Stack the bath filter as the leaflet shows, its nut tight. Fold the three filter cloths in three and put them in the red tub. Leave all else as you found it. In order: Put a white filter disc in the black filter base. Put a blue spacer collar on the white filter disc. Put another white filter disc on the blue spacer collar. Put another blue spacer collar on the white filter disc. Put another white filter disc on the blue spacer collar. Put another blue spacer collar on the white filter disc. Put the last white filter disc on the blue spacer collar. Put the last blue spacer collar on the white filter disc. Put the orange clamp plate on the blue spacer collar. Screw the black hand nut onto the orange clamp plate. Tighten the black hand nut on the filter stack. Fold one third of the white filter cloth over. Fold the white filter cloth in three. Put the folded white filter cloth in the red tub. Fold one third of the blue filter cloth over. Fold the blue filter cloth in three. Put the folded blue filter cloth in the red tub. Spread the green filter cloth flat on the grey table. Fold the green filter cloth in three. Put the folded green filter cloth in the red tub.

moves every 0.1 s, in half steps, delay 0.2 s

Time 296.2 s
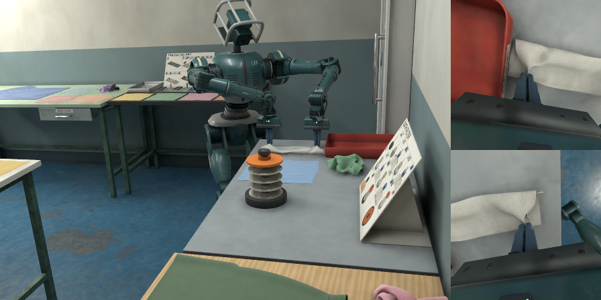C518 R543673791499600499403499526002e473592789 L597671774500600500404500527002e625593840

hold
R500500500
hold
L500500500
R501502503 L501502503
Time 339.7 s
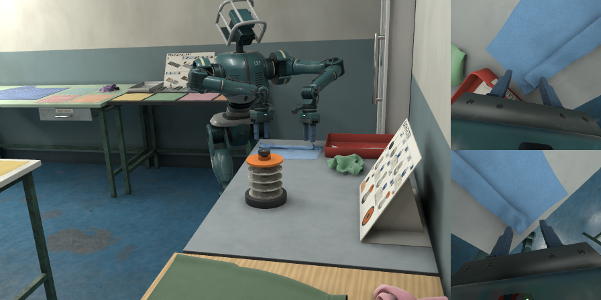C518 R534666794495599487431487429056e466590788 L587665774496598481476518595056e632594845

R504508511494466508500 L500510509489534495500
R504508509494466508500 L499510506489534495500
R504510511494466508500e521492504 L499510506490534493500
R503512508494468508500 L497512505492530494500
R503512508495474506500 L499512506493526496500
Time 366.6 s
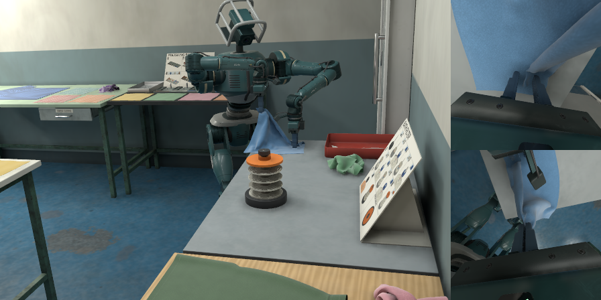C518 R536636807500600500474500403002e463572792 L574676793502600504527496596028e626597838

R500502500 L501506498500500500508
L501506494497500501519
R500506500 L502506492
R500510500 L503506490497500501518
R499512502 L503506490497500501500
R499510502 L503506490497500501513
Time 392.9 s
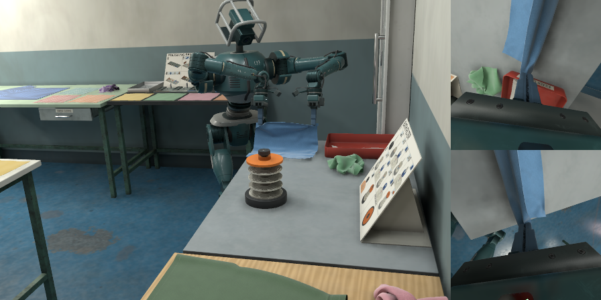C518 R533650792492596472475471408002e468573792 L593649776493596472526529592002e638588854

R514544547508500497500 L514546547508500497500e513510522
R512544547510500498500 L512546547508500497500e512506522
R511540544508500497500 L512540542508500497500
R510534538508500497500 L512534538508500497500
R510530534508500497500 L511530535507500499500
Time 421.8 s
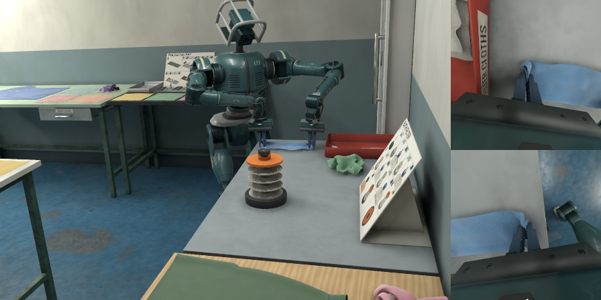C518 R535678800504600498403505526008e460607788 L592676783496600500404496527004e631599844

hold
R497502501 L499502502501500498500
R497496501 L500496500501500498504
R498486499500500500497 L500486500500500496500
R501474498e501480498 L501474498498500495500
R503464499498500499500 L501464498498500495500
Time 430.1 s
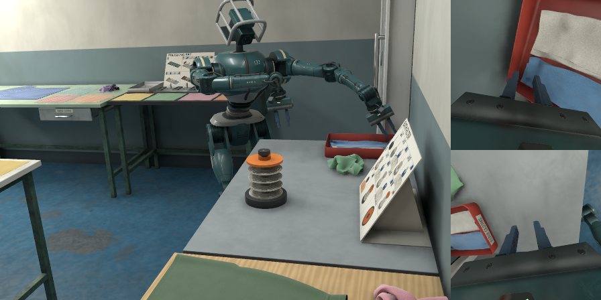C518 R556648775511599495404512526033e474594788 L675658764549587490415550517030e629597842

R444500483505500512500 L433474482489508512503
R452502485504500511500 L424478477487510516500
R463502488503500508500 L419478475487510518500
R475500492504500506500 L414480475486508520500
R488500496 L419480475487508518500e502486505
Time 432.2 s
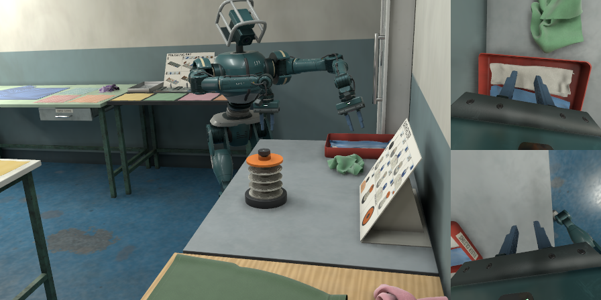C518 R540649770500600500403500526033e467594788 L635646748521590461415537538036e631589844

L472504463498534490500
L472504463496534489500
L473506464496534489500e480508478
L474510462496534489500e477510479
L474514462495534488500e477512479
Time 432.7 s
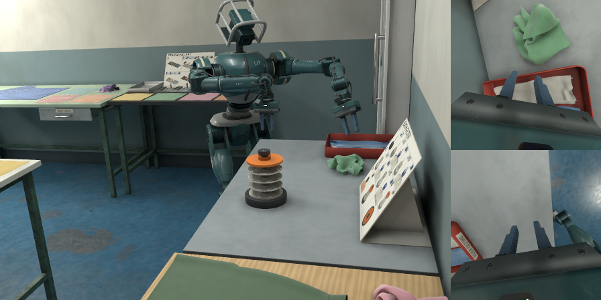C518 R540649770500600500403499526033e467594788 L627647739516587454435544561036e626592839

L476520463494534486500
L478522464494534486500
L478522464494532486500
L478524464492532485500
L478524464491532487500
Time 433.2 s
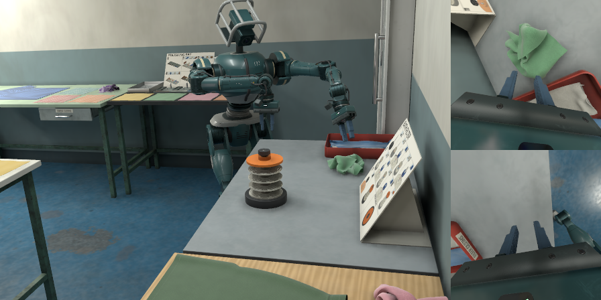C518 R540649770499600500403499526033e467594788 L620652728509583445465554577036e618598832

L479524467493532487500
L482522469495528488500
L485516477496522489500
L489512486497514492500
hold
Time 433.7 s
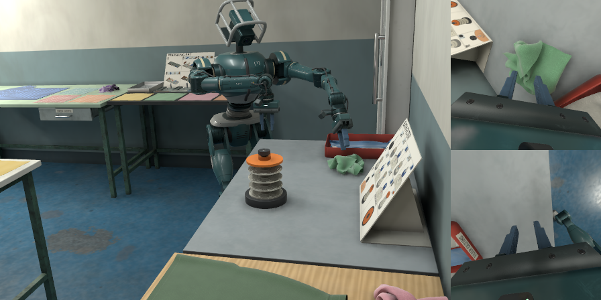C518 R540649770499600500403499526033e467594788 L615657720503580440491560579036e611604828

L499502497498502499500
hold
hold
L501502498500500496500
L499506497498502490500
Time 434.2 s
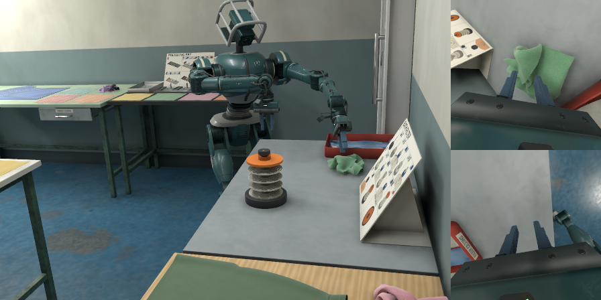C518 R540649770500600500403500526033e467594788 L614659718502578438498562578036e608606826

L496510496496502485500
L496514494496502478500
L495516493494502472500
L496516494494502472500
L498512495495502479500
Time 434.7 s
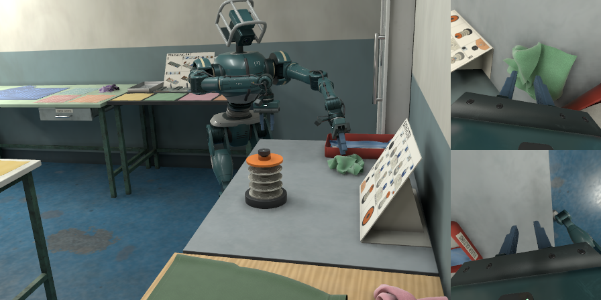C518 R540649770499600500403499526033e467594788 L613661717511576436508563577036e607606826

L499508497497502487500
hold
L500502500499500497500
hold
L498500499
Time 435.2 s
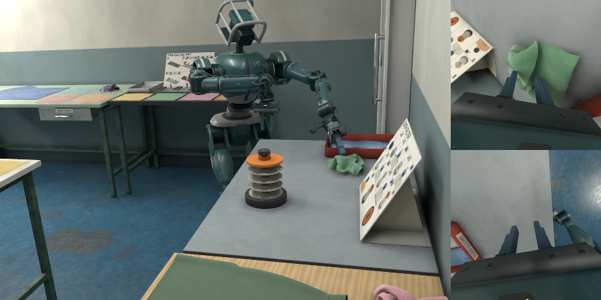C518 R540649770500600500403500526033e467594788 L613663716521572433518564575036e606606825

L498500499500500500496
L498502499
L501506498
L500510496
L501512494498498499500
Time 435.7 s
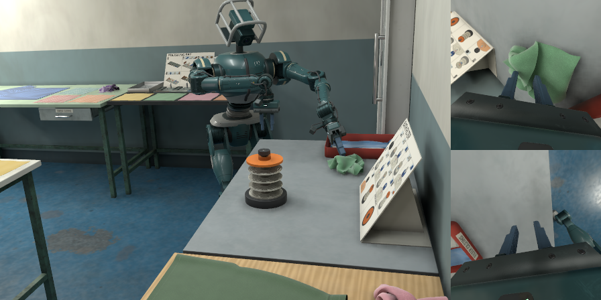C518 R540649770500600500403500526033e467594788 L613664716521571433518564574032e606606825

L499514493
L500514491499500497500
L499514488499500497500
L500512487496500498500
L500510487496500498500
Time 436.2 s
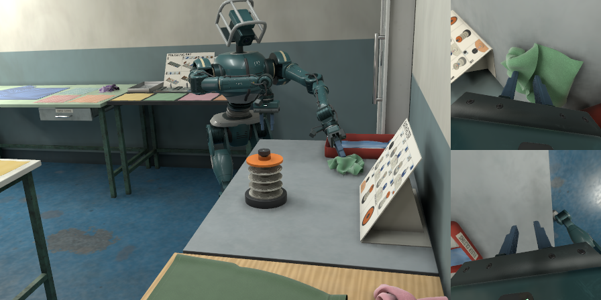C518 R540649770500600500403499526033e467594788 L613667714522571433518565574032e600610823

L501510489
L502506492498500499500
L503504495
hold
L498502499
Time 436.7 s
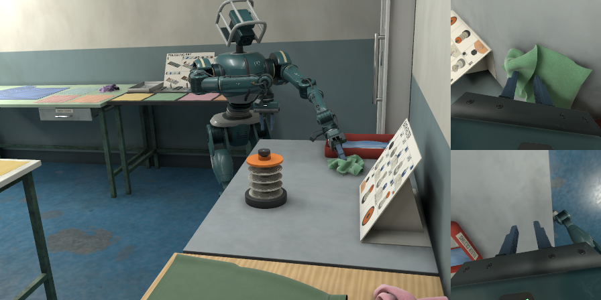C518 R540649770500600500403500526033e467594788 L613669711523569431519566573032e592615821

hold
hold
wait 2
L500496500500500500493
L501494498
L501494498
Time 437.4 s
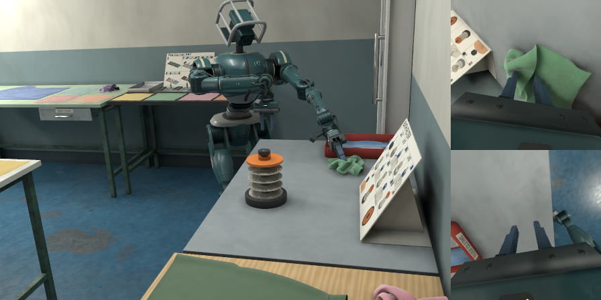C518 R540649770500600500403500526033e467594788 L613670711523569431519566572032e592615821

L498496499500500500493
L502494501
L502494501500500500493
hold
L498500499
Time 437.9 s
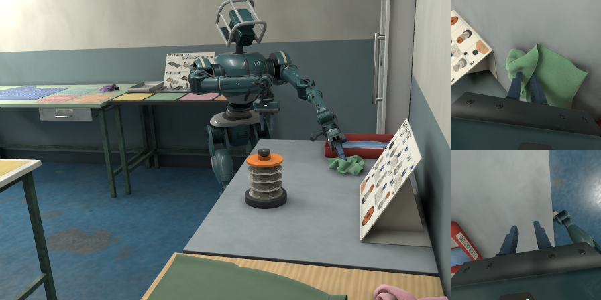C518 R540649770500600500403500526033e467594788 L613668711523569431519566572018e592614821

L498500499500500500497
L498500499500500500497
hold
hold
hold
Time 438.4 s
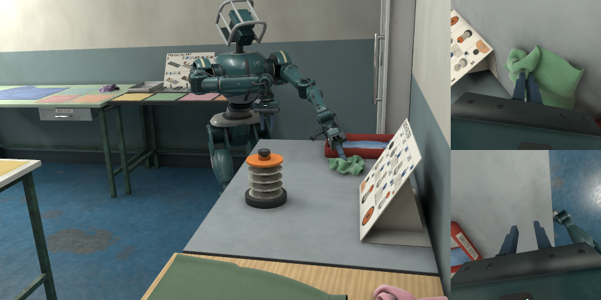C518 R540649770500600500403500526033e467594788 L613668710523569431519566572006e592614821

L500500500500500500497
hold
hold
hold
hold
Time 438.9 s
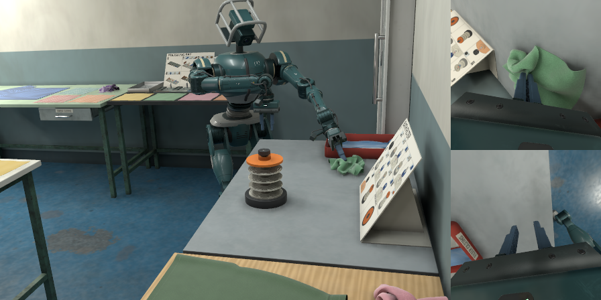C518 R540649770500600500403500526033e467594788 L613668710523569431519566573003e592614821

L500500500500500500504
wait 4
R497498501498500499511 L499492502
R495498502 L498484504
R491496504499500497500 L496472507499502502500
R487494509500500496500 L491464509501504503500e543458508
R485494512498500495500 L489454512503504504500
R483494512498500495500 L483446516503504504500
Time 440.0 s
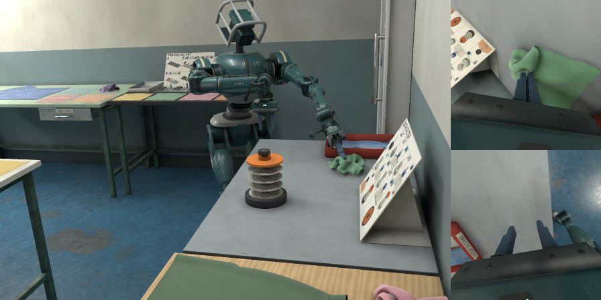C518 R538648770501600499403501526044e463594787 L612664711522569431519567572003e600608823

R483494512499500493500 L479436519504506506500
R483494512499500493500 L475428519504508506500
R481494511498500495500 L468420520504508506500
R483494512498500495500 L464418522503508508500
R484494510498500495500 L463420524503508508500e524450519
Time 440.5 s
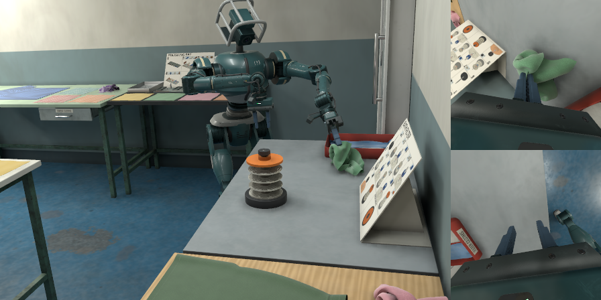C518 R534647773507600498404507526044e455594788 L607648716516571432520565573003e611595827

R483494512499500493500e469494504 L462422526503508508500e520450519
R483492512499500493500 L457424528504508509500e515454519
R483492512498500495500 L456424529504508509500e513460518
R484494510498500495500 L455426531504508509500e511460519
R485496508498500495500 L457426532504508509500
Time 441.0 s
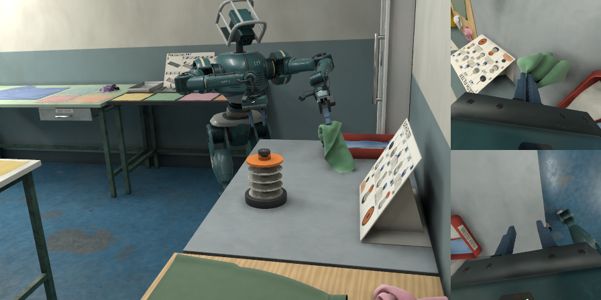C518 R529645776512599496404513526044e447593789 L597627723506574433520565573003e616583832

R488496505 L456428534504508509500
R493498505499500497500 L460434536504508509500
L464438540507508508500
L467438544508508506500
L466440545508508506500
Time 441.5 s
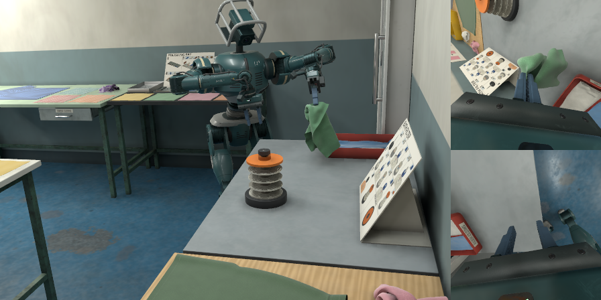C518 R526644778516599495405517526044e443594790 L586609732495577436521564574003e618574837

L468444546508506506500e504470518
L470446546508506506500e501468516
L473452540508506506500e498472513
L478464529
L486476520504502502500
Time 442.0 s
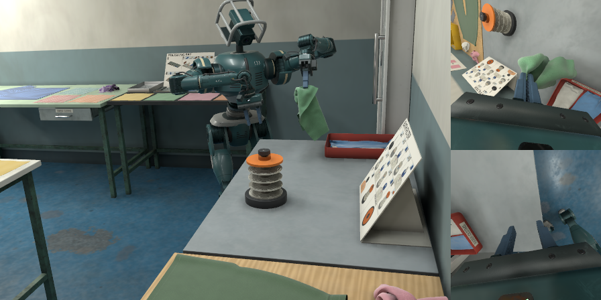C518 R526644778516599495405517526044e443594790 L577594745487580442522559577003e619567841

L493488510502502501500
L498496504502502501500
hold
hold
hold
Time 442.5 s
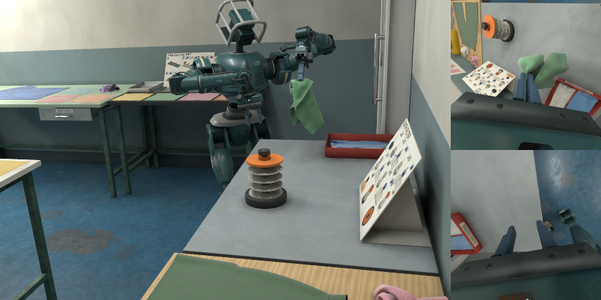C518 R526644778516599495405517526044e443593790 L575590748485582444523558578003e619565842

hold
hold
hold
hold
hold
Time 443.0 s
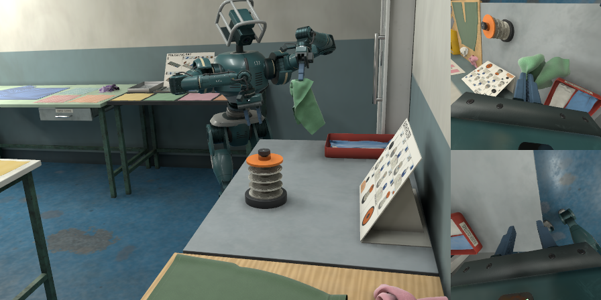C518 R526644778516599495405517526044e443593790 L575590748485582444523558578003e619565842

hold
hold
hold
hold
hold
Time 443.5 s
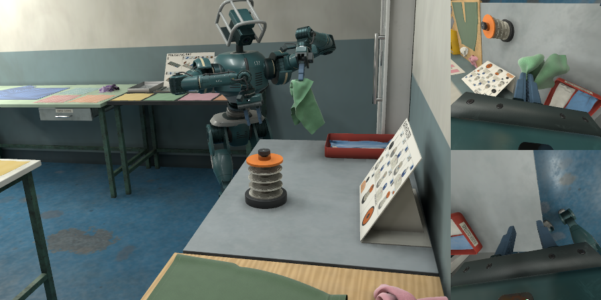C518 R526644778516599495405517526044e443593790 L575590748485582444523558578003e619565842

hold
hold
hold
hold
hold
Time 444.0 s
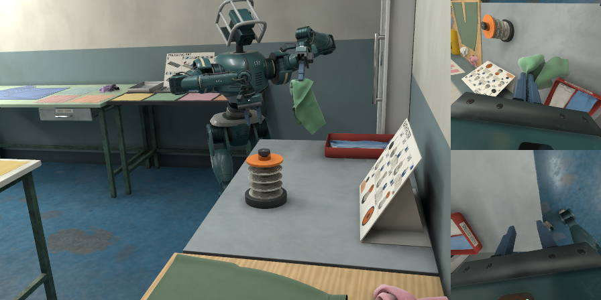C518 R526644778516599495405517526044e443593790 L575590748485582444523558578003e619565842

hold
hold
hold
hold
hold
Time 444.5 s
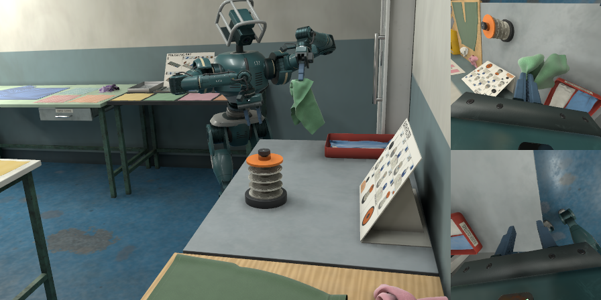C518 R526644778516599495405517526044e443593790 L575590748485582444523558578003e619565842

hold
hold
hold
hold
hold
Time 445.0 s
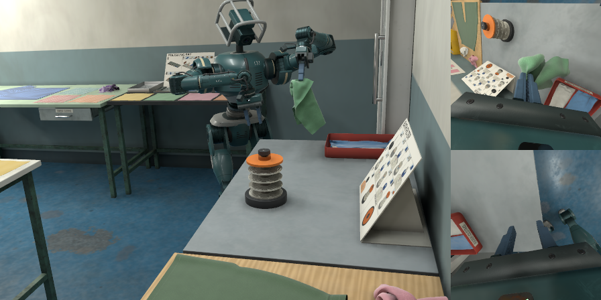C518 R526644778516599495405517526044e443593790 L575590748485582444523558578003e619565842

hold
hold
hold
hold
hold
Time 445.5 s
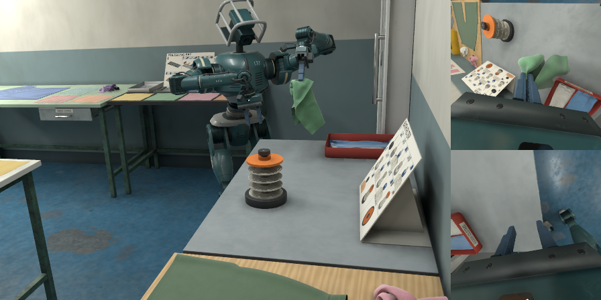C518 R526644778516599495405517526044e443593790 L575590748485582444523558578003e619565842

hold
hold
hold
hold
hold
hold
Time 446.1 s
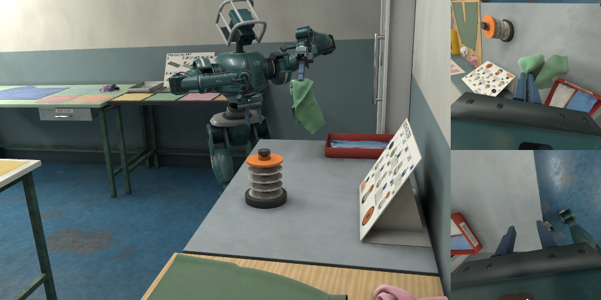C518 R526644778516599495405517526044e443593790 L575590748485582444523558578003e619565842

hold
hold
hold
R501498498498496499503
R503496495497490496500
R506492492493482492500
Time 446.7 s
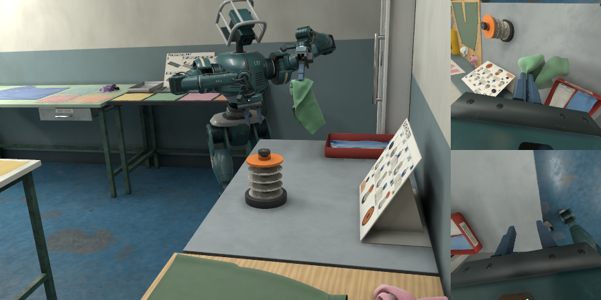C518 R526644778516599495405517525045e443593790 L575590748485582444523558578003e619565842

R508490488489474490500
R511490488488470489500
R512488486487468487500
R512488486487468487500
R510488485487468487500
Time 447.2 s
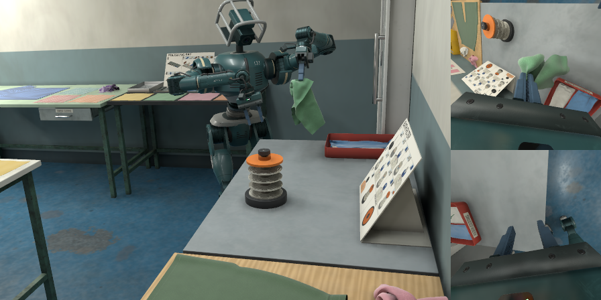C518 R528642776524597492403524507047e441594790 L575590748485582444523558578003e619565842

R512488486487466487500
R512486486487466487500
R511488488487468487500
R511488488487468487500
R511488488487466487500
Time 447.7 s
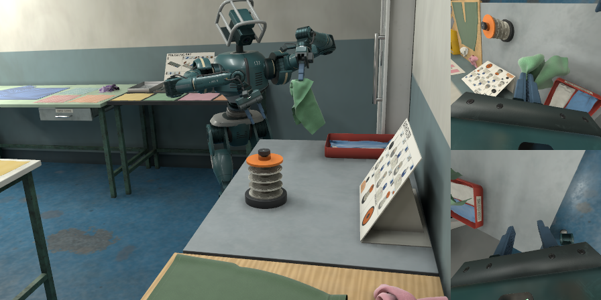C518 R532638772539591490411535472047e436597792 L575590748485582444523558578003e619565842

R511486488487466487500e489502504
R512488490485468486500e489502504
R513488488484468487500e492510503 Le499504497
R513488487482470487500
R513488487480472486500
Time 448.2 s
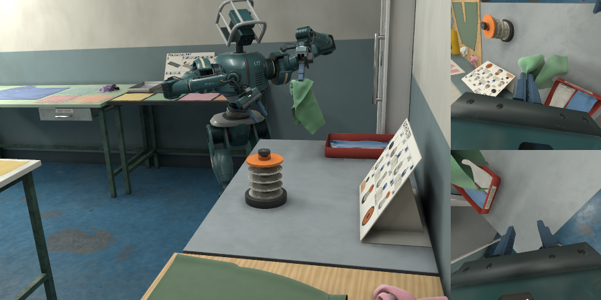C518 R535635769553585493429540442047e433600793 L575590748485582444523558579003e619566842

R513492487479474485500 L500502500
R516492486477476484500
R516492486477476484500
R516492486475476483500
R516492486476476481500
